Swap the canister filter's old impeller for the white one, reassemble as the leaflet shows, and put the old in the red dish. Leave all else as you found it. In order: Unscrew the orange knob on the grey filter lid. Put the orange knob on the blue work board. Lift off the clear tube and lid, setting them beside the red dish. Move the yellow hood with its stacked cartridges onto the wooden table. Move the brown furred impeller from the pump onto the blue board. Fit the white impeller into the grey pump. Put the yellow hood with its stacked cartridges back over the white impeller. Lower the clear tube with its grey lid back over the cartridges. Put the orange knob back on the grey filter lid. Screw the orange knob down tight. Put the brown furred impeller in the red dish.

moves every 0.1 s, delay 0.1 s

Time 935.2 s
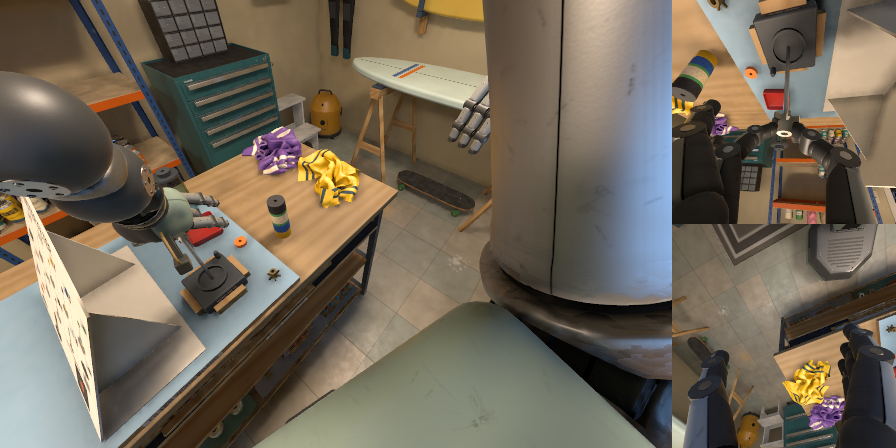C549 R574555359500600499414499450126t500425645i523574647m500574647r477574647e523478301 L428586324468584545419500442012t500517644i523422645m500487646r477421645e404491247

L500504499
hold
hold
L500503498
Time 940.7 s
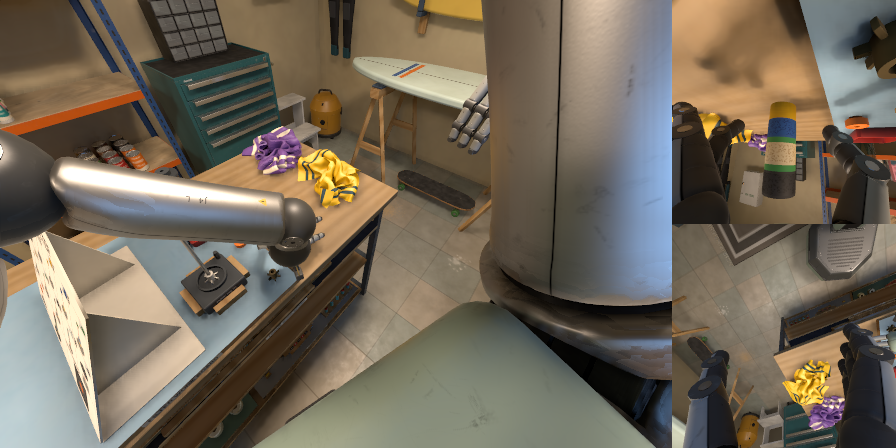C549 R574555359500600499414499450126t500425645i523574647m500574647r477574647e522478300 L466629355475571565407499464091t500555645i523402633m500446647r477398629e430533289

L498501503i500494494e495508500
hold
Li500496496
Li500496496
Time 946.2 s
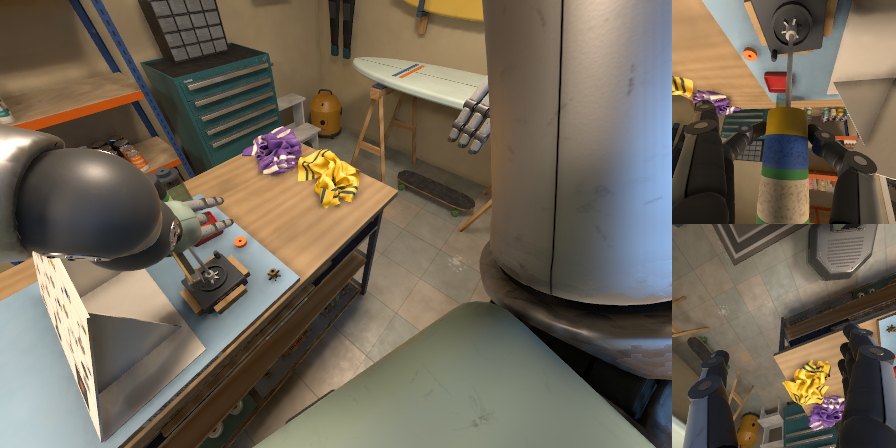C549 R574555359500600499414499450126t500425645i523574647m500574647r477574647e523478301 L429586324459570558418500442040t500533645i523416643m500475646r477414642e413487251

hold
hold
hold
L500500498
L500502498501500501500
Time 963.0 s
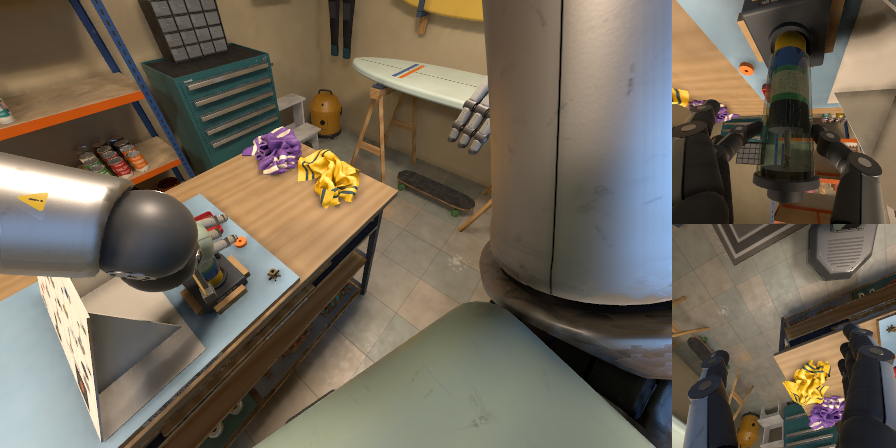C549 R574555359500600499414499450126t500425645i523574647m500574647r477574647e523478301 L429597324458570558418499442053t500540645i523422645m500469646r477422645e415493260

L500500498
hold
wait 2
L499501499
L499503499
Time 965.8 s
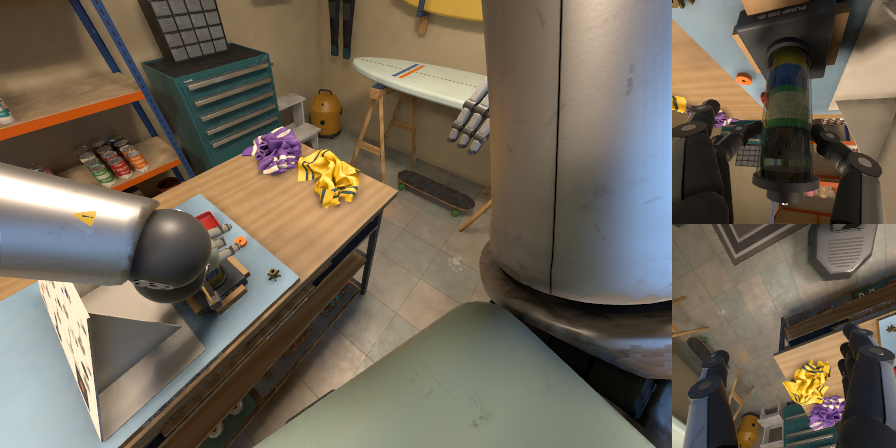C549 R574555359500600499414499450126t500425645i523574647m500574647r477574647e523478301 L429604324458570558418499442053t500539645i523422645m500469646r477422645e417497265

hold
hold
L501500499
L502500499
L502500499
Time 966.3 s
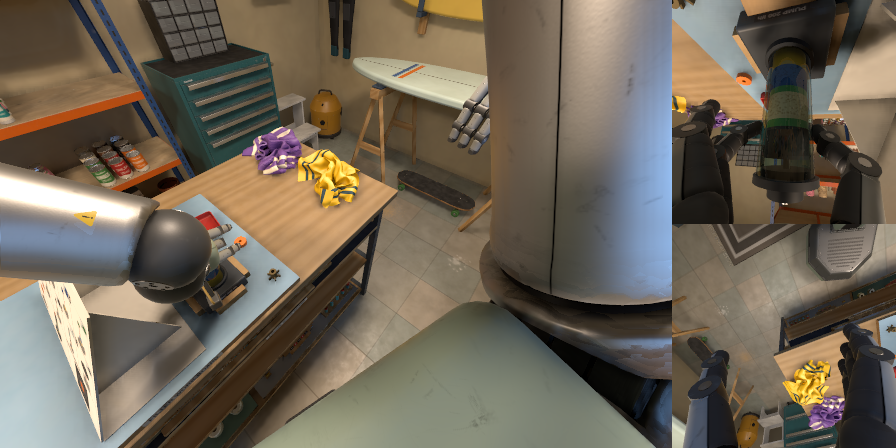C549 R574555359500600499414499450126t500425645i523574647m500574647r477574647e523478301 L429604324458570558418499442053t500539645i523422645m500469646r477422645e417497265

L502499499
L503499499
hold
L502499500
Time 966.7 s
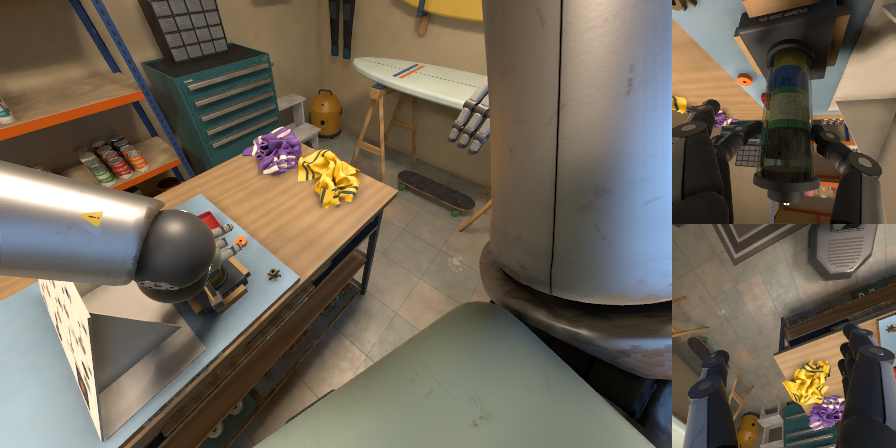C549 R574555359500600499414499450126t500425645i523574647m500574647r477574647e523478301 L430605324458570558418499442053t500540645i523422645m500469646r477422645e418497266

hold
L502500498
L501500497
L501500498
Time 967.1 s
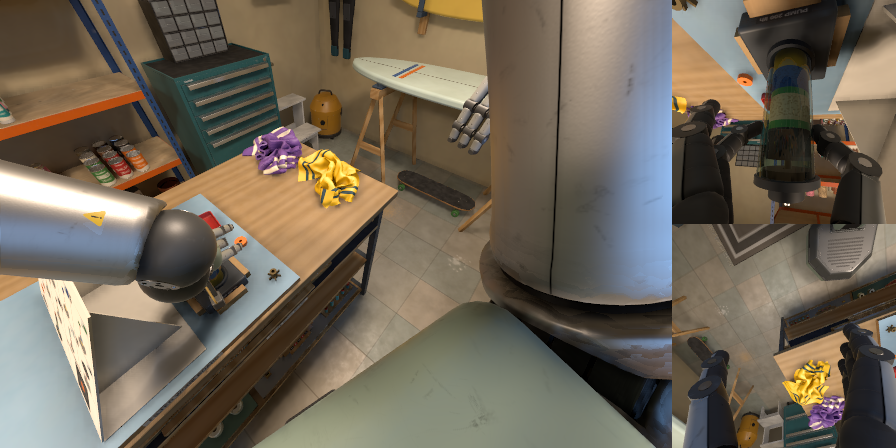C549 R574555359500600499414499450126t500425645i523574647m500574647r477574647e523478301 L430605324458570558418499442053t500540645i523422645m500469646r477422645e418497266

L500500499
hold
L499499499
hold
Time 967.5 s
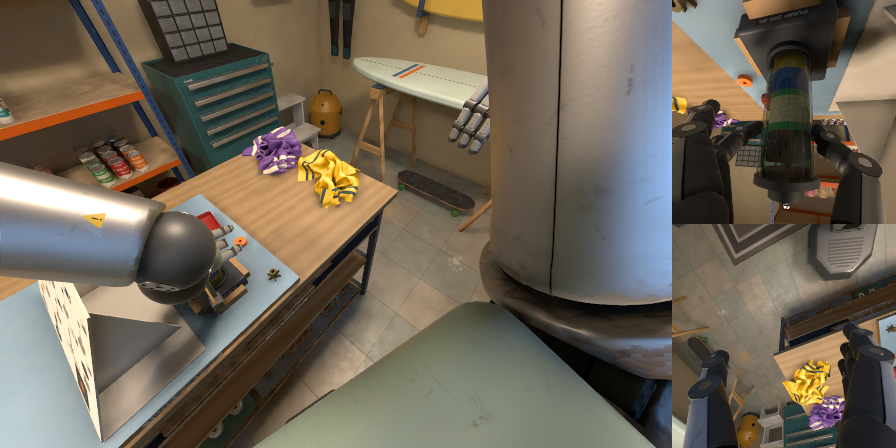C549 R574555359500600499414499450126t500425645i523574647m500574647r477574647e523478301 L430605324458570558418499442053t500540645i523422645m500469646r477422645e418498266

hold
L500500498
hold
hold
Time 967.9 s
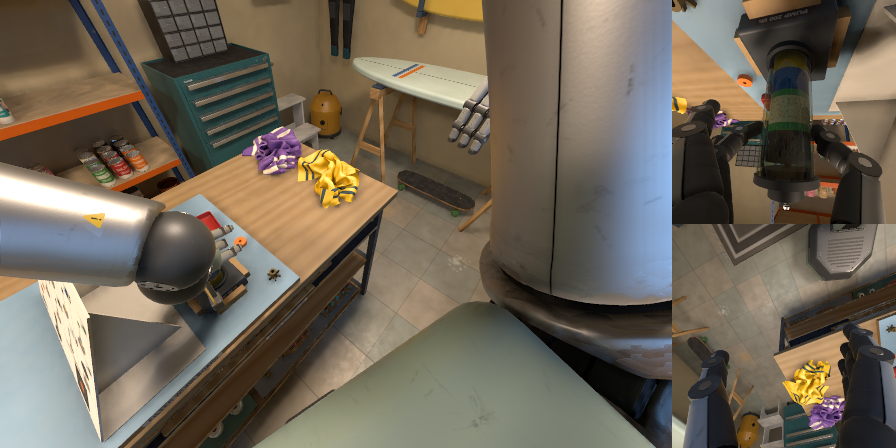C549 R574555359500600499414499450126t500425645i523574647m500574647r477574647e523478301 L429605324458570558418499442053t500540645i523422645m500469646r477422645e417498266

hold
L499500498
L499502499
L500503499
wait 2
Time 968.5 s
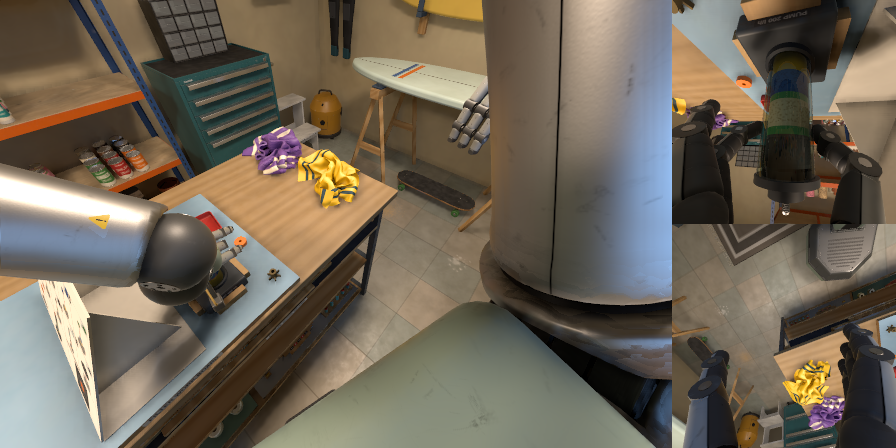C549 R574555359500600499414499450126t500425645i523574647m500574647r477574647e523478301 L429606324458570558418499442053t500540645i523422645m500469646r477422645e417498267

L500499499
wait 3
L500499498
hold
Lt500491499m500513497
Lt500499500m500501500
Lt500501500m500499500
hold
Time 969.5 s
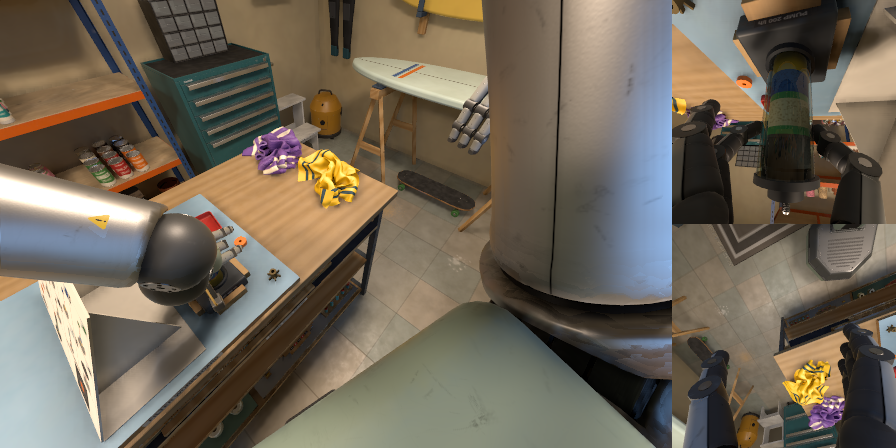C549 R574555359500600499414499450126t500425645i523574647m500574647r477574647e523478301 L429606324458570558418499442055t500541645i523422645m500468646r477422645e417498267

L500500499500501499500t500501500
Lt500501500m500499500
L501500497t500504500m500496500
L503499494501499500500t500509500i500488494m500488500r500488494
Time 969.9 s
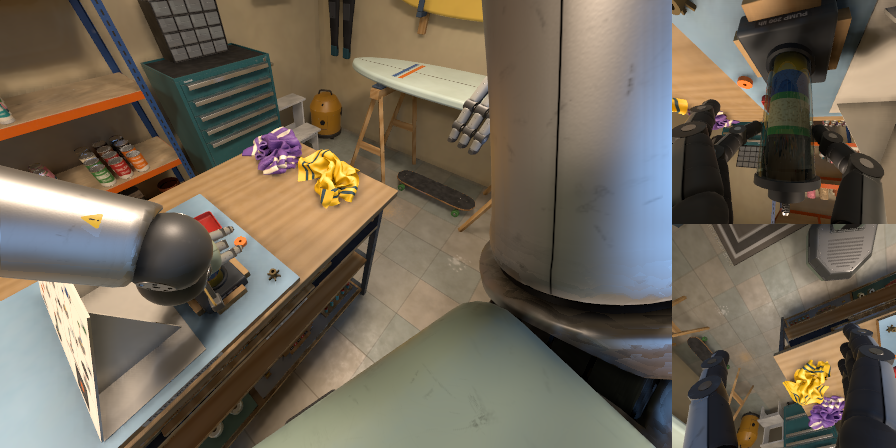C549 R574555359500600499414499450126t500425645i523574647m500574647r477574647e523478301 L429606324459570558418499443057t500542645i523422645m500467646r477422645e416498266

L507498489t500511500i500486492m500487500r500484491
L511497483499500500500t500507500i500486492r500485491
L518497482496501498500t500502500i500487491r500489492
L528499485492501495500t500498500i500489492r500490492
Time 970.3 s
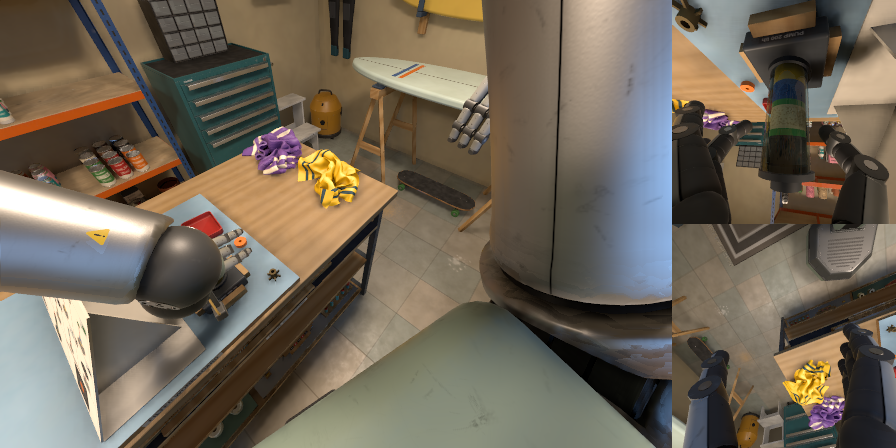C549 R574555359500600499414499450126t500425645i523574647m500574647r477574647e522478301 L433606319459571558418499443079t500552645i523408637m500455647r477407637e419497267

L536502491489501492500i500492493
L541505500487503491500t500497500r500495496e500503503
L540508509485504490500e498508507
L534510518485506490500r500499499e495514510
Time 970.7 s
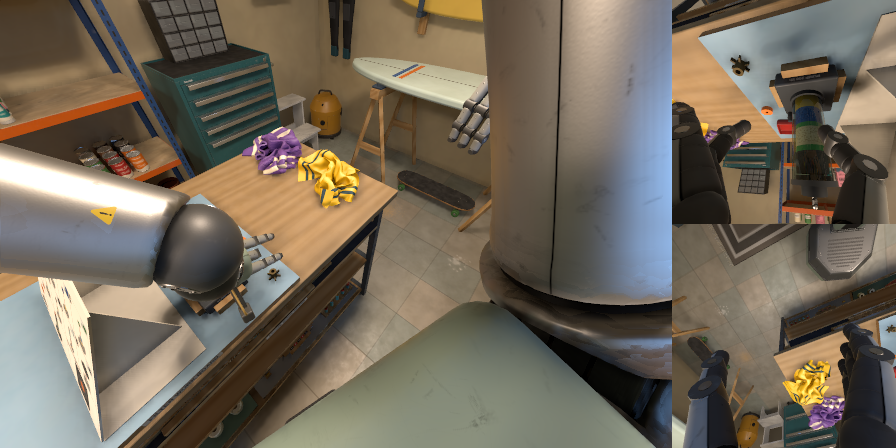C549 R574555359500600499414499450126t500425645i523574647m500574647r477574647e523478301 L449607317470584546416499446078t500549645i523401632m500454646r477398630e421497267

L526512525486508491500i500498498
L515513529487509492500
L505514534487510493500i500495496r500499499
L494514537488510494500
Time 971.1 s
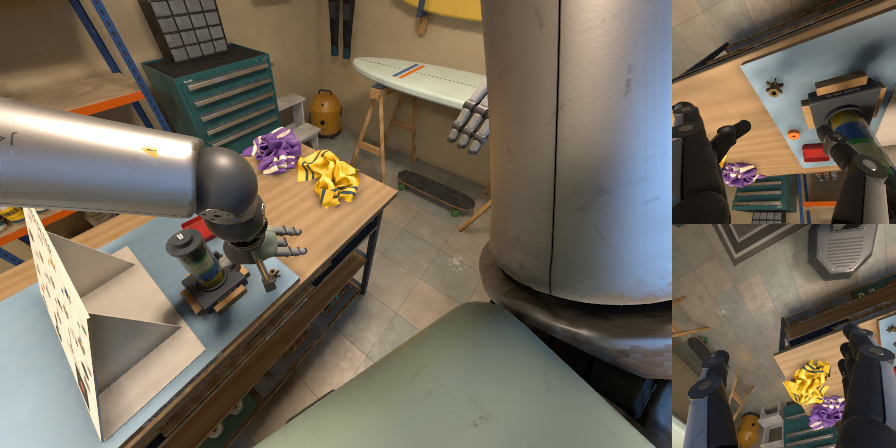C549 R574555359500600499414499450126t500425645i523574647m500574647r477574647e522478301 L459613327483594531411499454077t500549645i523403634m500454646r477398630e419504272

L483513538488511494500
L473512538489511495500e501520512
L466511535490511496500i500498498e506518512
L461508531491510497500e509518512
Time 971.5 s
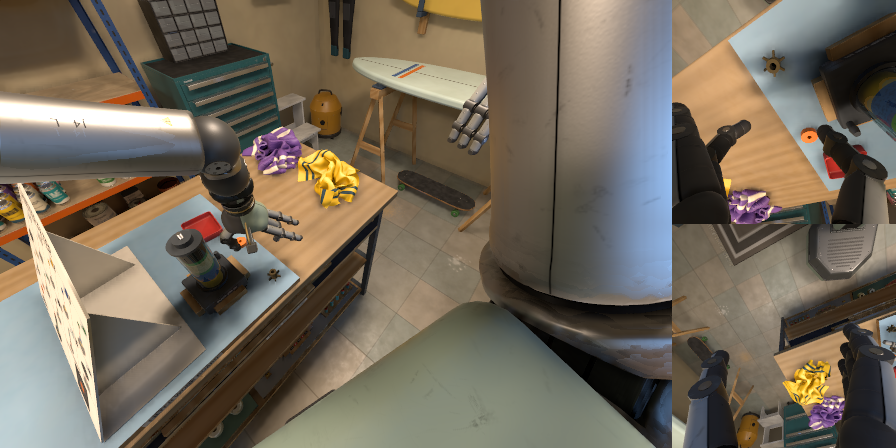C549 R574555359500600499414499450126t500425645i523574647m500574647r477574647e522478301 L451620345496599513404500471077t500549645i523399630m500454646r477398629e418513277

L462506525493508498500e508519512
L468503516496505499500i500498498e503519510
L476502509497503500500e501517507
L485501503498501500500e501513505
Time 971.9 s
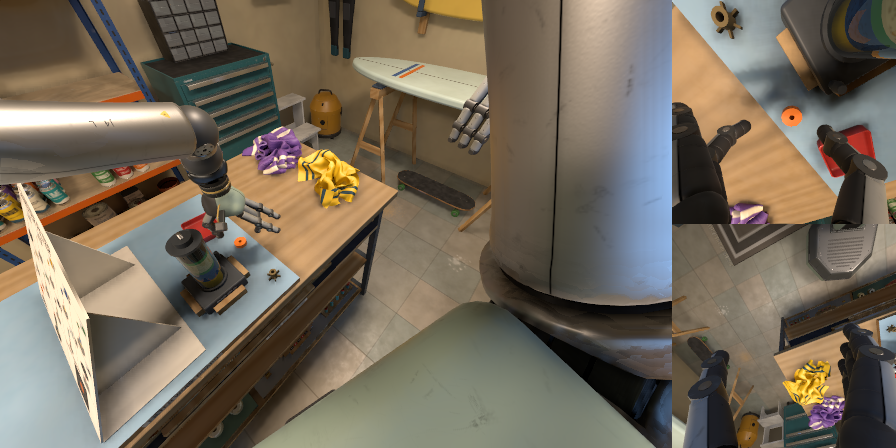C549 R574555359500600499414499450126t500425645i523574647m500574647r477574647e522478300 L436622354500600503402500481077t500549645i523399631m500454646r477398629e421520282

L492500501i500497497e502508504
L497500499500500500500
hold
hold
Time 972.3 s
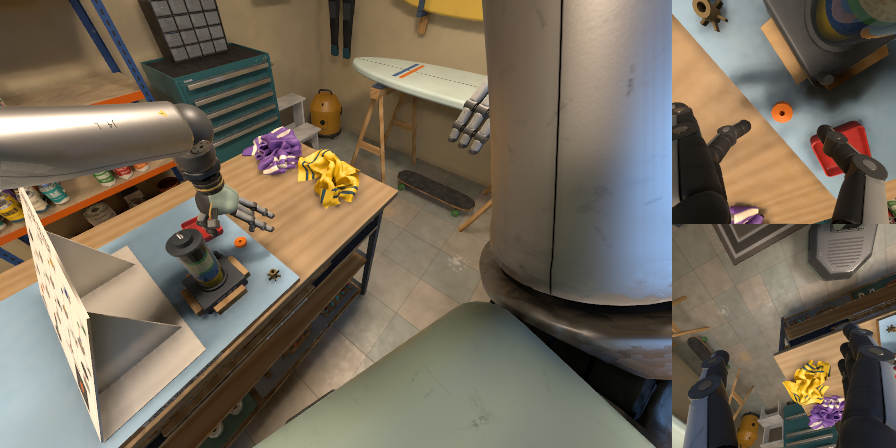C549 R574555359500600499414499450126t500425645i523574647m500574647r477574647e523478300 L433623355500600501402501482077t500549645i523399631m500454646r477398629e420524283

hold
hold
L500505499t500497500i500498498m500503500
L501511499t500494500m500507500
L502518500t500491500m500510500
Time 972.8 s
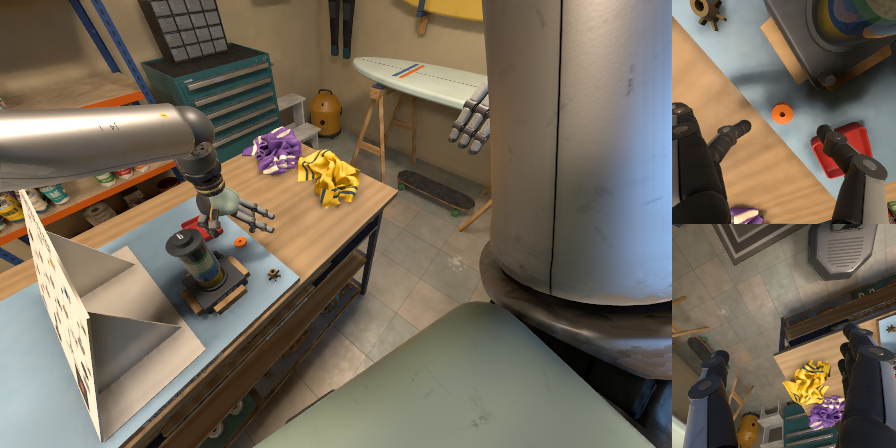C549 R574555359500600499414499450126t500425645i523574647m500574647r477574647e523478301 L433625355500600501402500482075t500547645i523400631m500455646r477398629e420524283

L502521500t500490500m500512500e501521507
L502520499t500490500m500512500e500520506
L500516499t500489500m500512500e500515504
L500509499500501500500t500489500m500512500e502510503
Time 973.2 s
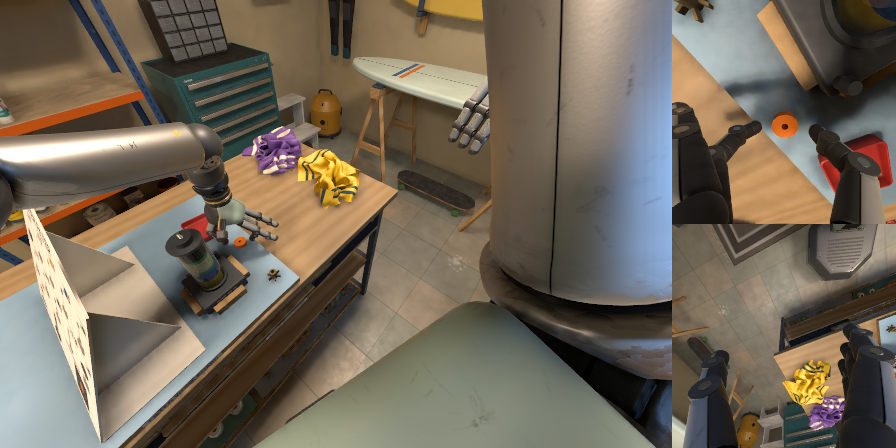C549 R574555359500600499414499450126t500425645i523574647m500574647r477574647e523478300 L434633356500600501402500482052t500537645i523400632m500468647r477398629e420531285

L500505498t500488500m500512500
Lt500488500m500505500
Lt500494500m500505500
Lt500499500m500501500
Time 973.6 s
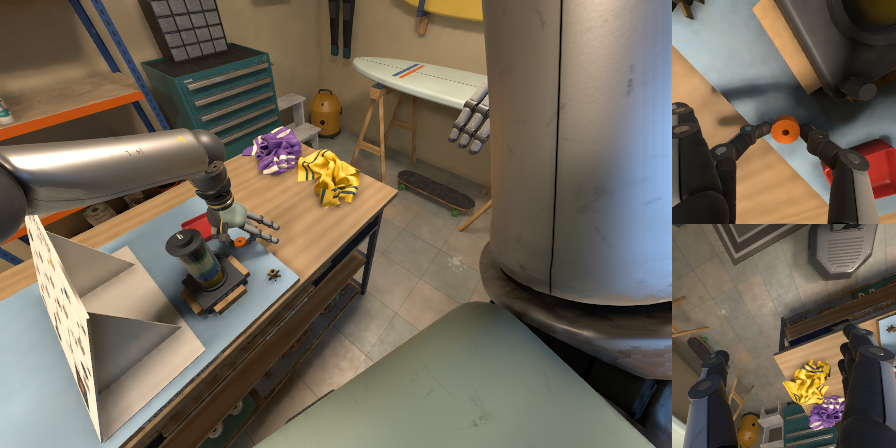C549 R574555359500600499414499450126t500425645i523574647m500574647r477574647e522478300 L434635356500600501402500483030t500525645i523400632m500478647r477398629e420533286

Lt500495498i500499499m500512496r500502502
Lt500488496i500502501m500522492r500506505
Lt500483493i500505504m500527488
Li500506505m500525490r500506505
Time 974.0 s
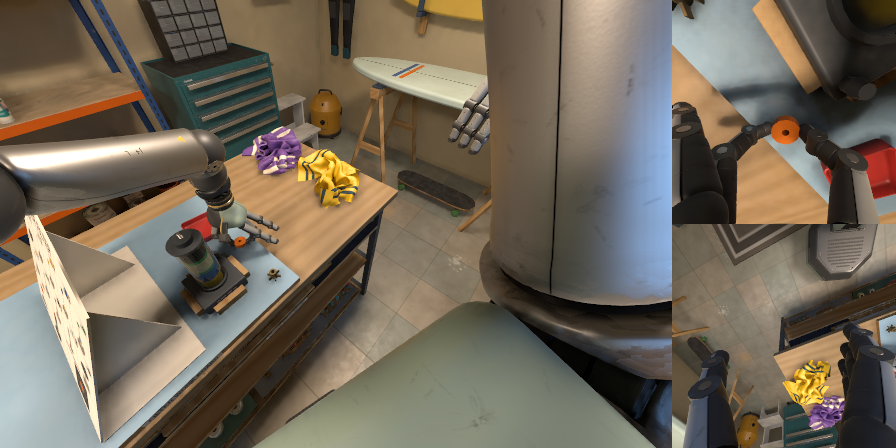C549 R574555359500600499414499450126t500425645i523574647m500574647r477574647e523478300 L434635356500600501402500483026t500525645i523403634m500481646r477401632e420533286

Lt500482493i500504503m500525489r500506505
Lt500483494i500503502r500507505
L499493498i500503502m500526489r500507505
L500485498501498500500
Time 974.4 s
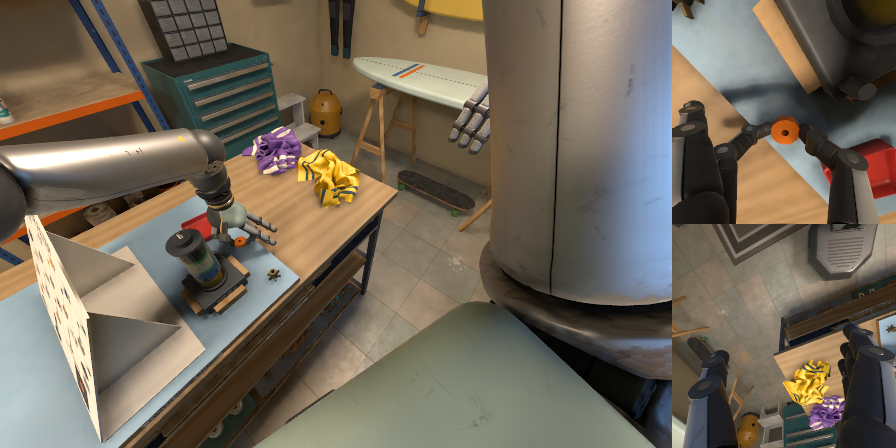C549 R574555359500600499414499450126t500425645i523574647m500574647r477574647e523478300 L434635356500600501402500482026t500524644i523409639m500481646r477408638e420533286

L505473497501491500500i500503502r500506503
L510463495500482500500
L516457492500474500500
L520456488499469500500r500506503
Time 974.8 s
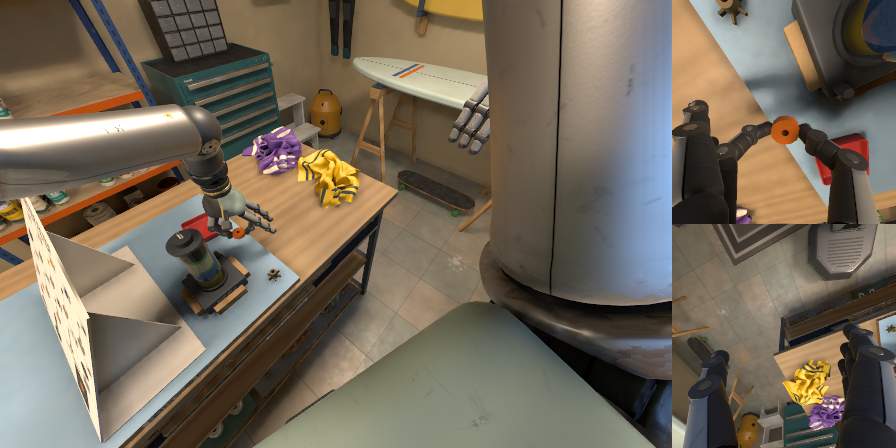C549 R574555359500600499414499450126t500425645i523574647m500574647r477574647e523478300 L437622355500600501407500464026t500524644i523412641m500481646r477415642e420528284

L518457486499468499500e504477493
L514459485500467499500r500506503e504470489
L508460482500466500500e501470486
L502461479499467499500e498472484
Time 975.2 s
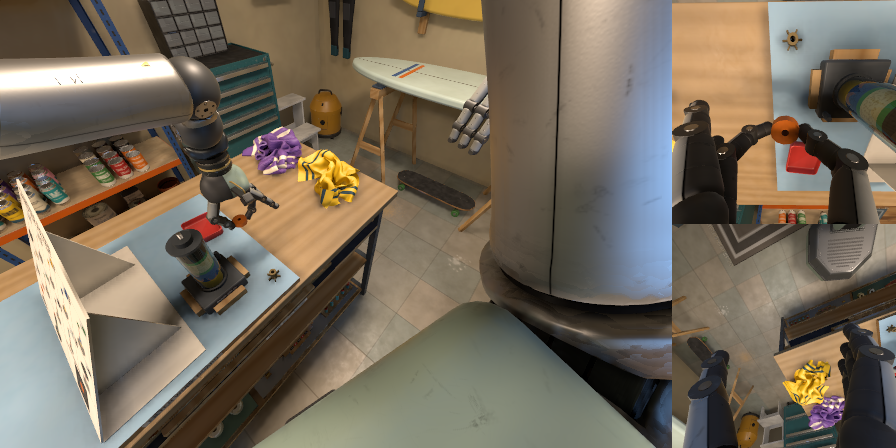C549 R574555359500600499414499450126t500425645i523574647m500574647r477574647e522478300 L444604350500600502435501424026t500524644i523413641m500481646r477421644e420517280

L495461478500467499500e494471480
L490463476500467499500e493470476
L484465473499466499500e489473474
L478466470499466499500e485476471
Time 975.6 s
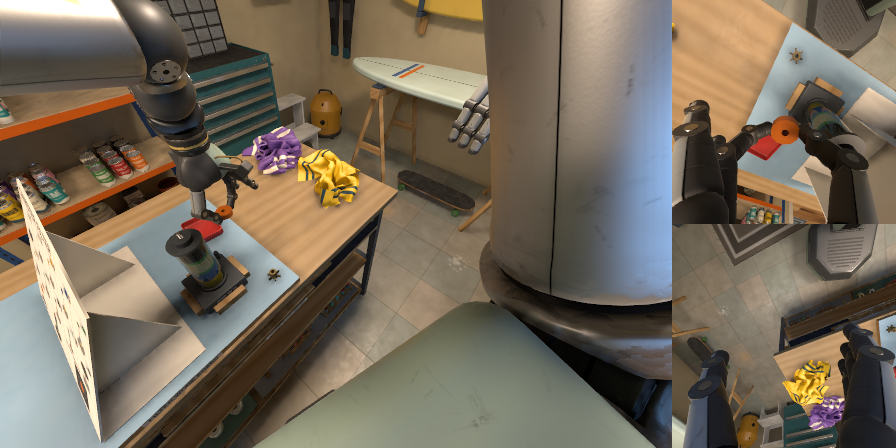C549 R574555359500600499414499450126t500425645i523574647m500574647r477574647e522478301 L442588340500600501478501402026t500524644i523413641m500481646r477422645e417503270

L474470469500468500500e481480469
L473475470500470500500e483483470
L477482475499476499500e488486476
L483489482499483499500e492492484
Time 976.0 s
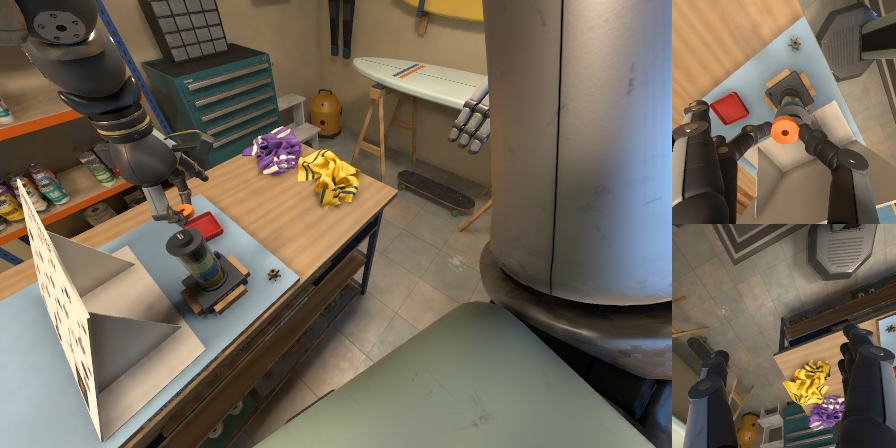C549 R574555359500600499414499450126t500425645i523574647m500574647r477574647e523478301 L433577329500600502520502402026t500524644i523413641m500481646r477422645e409494257

L491495489499490500500
L495497494500494501500
hold
hold
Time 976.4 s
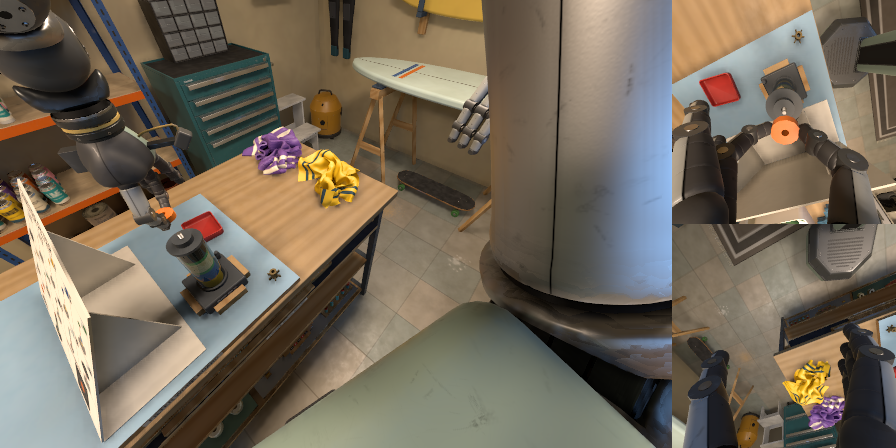C549 R574555359500600499414499450126t500425645i523574647m500574647r477574647e523478301 L428574324500600501539501408026t500524644i523413641m500481646r477422645e406492251

L500499498
hold
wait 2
L500504499
L500509499
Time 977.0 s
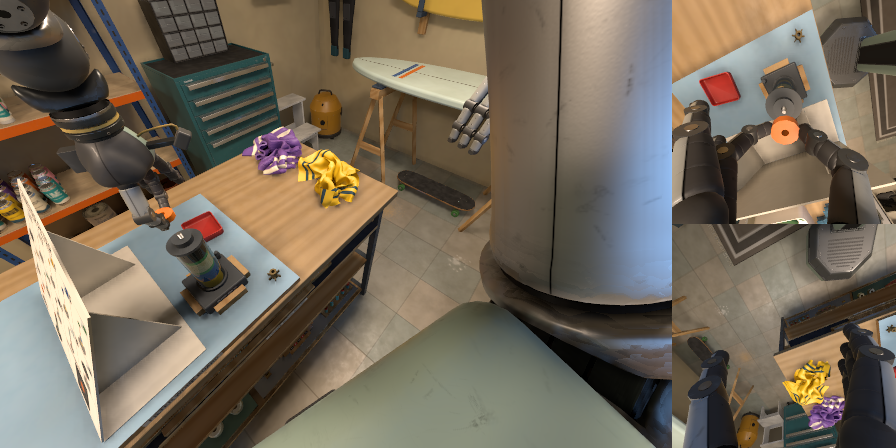C549 R574555359500600499414499450126t500425645i523574647m500574647r477574647e523478301 L428574324500600501538501408026t500524644i523413641m500481646r477422645e406492251

L500514499
L500516500
L500513500500499499500
L500508499
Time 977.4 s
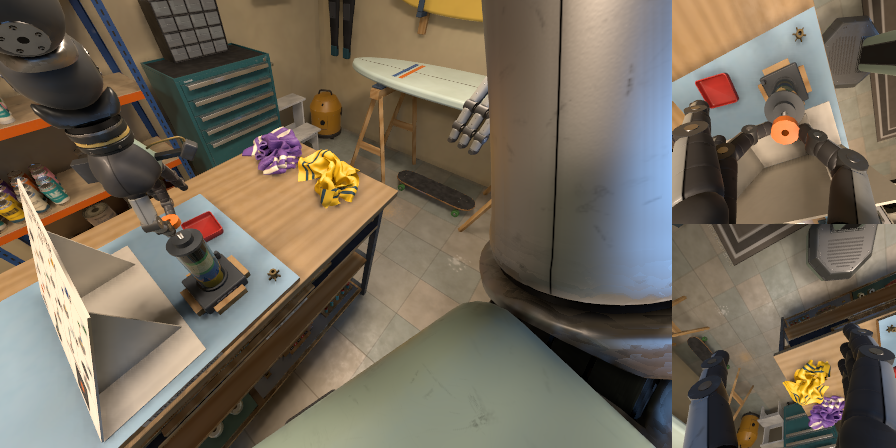C549 R574555359500600499414499450126t500425645i523574647m500574647r477574647e523478301 L428579324500600501538501408026t500524644i523413641m500481646r477422645e404494253

hold
L500500498
hold
hold
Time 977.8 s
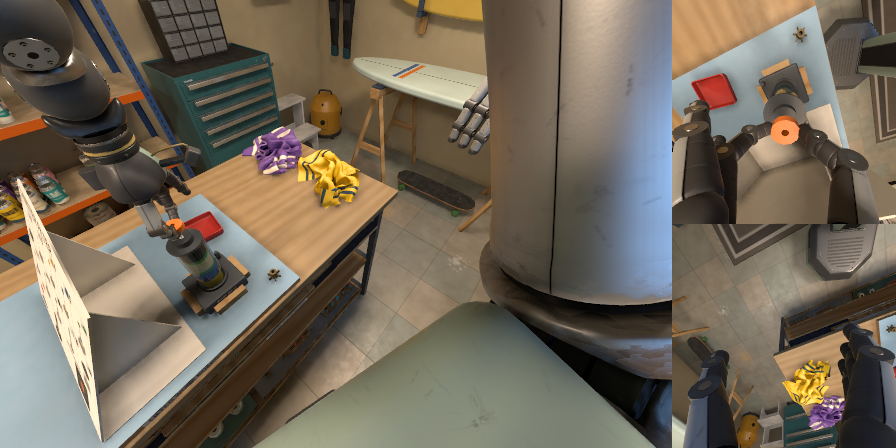C549 R574555359500600499414499450126t500425645i523574647m500574647r477574647e523478301 L428582325501600501539501408026t500524644i523413641m500481646r477422645e403496253

hold
L500500499
L501502499
L501503499
L501504499
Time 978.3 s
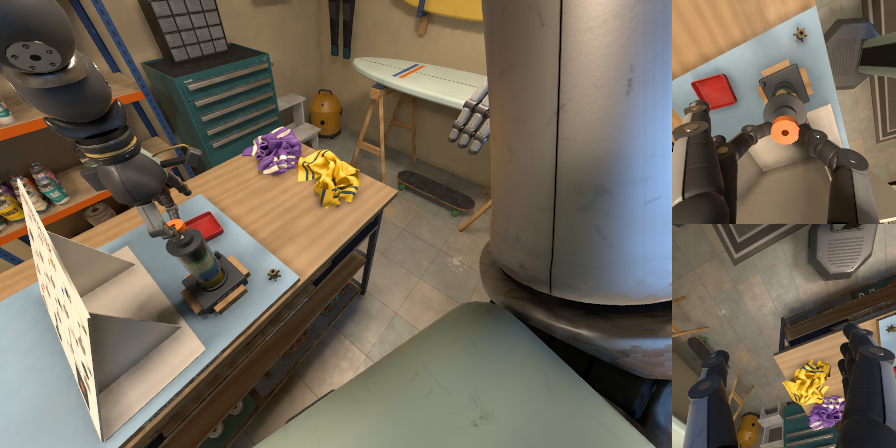C549 R574555359500600499414499450126t500425645i523574647m500574647r477574647e523478301 L428583325501600501539501408026t500524644i523413641m500481646r477422645e403496253

L500505499
L500505498
L500505498
L500503499
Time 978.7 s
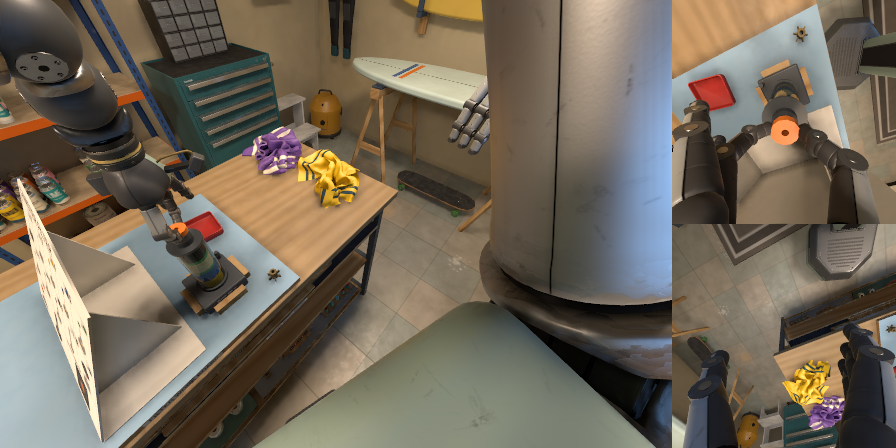C549 R574555359500600499414499450126t500425645i523574647m500574647r477574647e523478301 L428585325501600501539501408026t500524644i523413641m500481646r477422645e402497254

hold
hold
L501500499500525501500e507494500
L500500499500550501500
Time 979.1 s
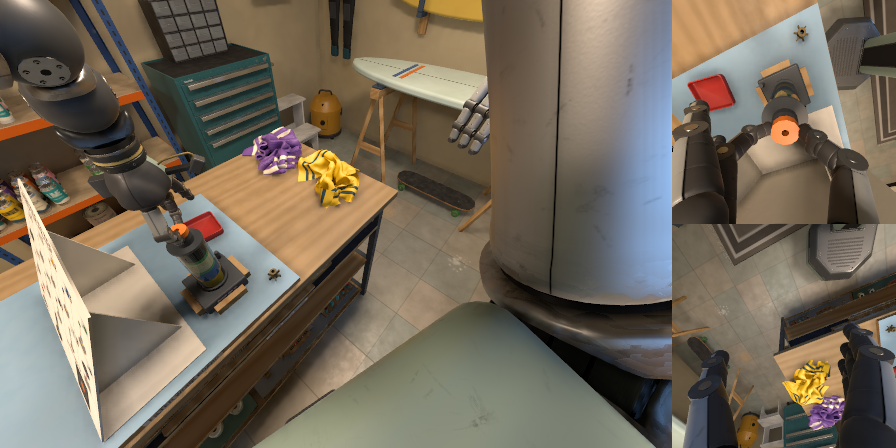C549 R574555359500600499414499450126t500425645i523574647m500574647r477574647e523478301 L428586325501600501535501406026t500524644i523413641m500481646r477422645e402498254

L500500499500559501500e512489497
L500500499500558500500
L500500499500559500500e513489497
L500500499500559501500
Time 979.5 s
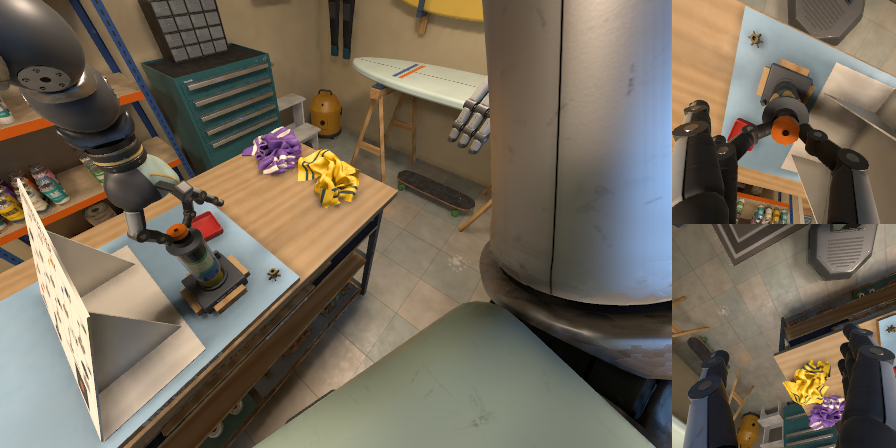C549 R574555359500600499413499450126t500425645i523574647m500574647r477574647e523478301 L428586325500600501451501413026t500524645i523413641m500481646r477422645e406493253

L500500499501559501500
L499500500500559501500e514489498
L499500500500559501500
L500500500500559501500
